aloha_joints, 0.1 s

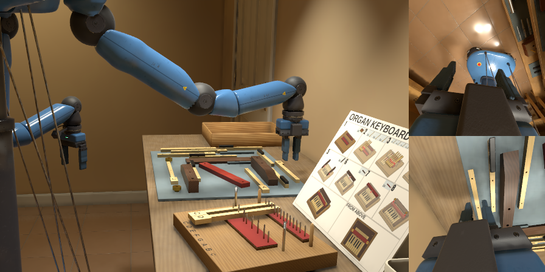R joints 34 50 52 0 -101 102, 594 -562 926, 0 0 -100, -70 71 0, 24. L joints 0 -13 123 0 -110 0, 345 216 816, 0 0 -100, 0 -100 0, 94. Torso joints 666. Base. Camera -739 -1146 1300, 80 56 -21, 57 -82 2
[0.001, -0.232, 2.144, 0.000, -1.912, -0.001, 1.00, 0.591, 0.868, 0.901, -0.006, -1.769, 1.773, 0.26, 0.666, 0.000, 0.000, 0.000]

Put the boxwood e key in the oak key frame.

[0.001, -0.232, 2.143, 0.000, -1.911, -0.001, 1.00, 0.591, 0.867, 0.898, -0.006, -1.762, 1.772, 0.26, 0.666, 0.000, 0.000, 0.000]
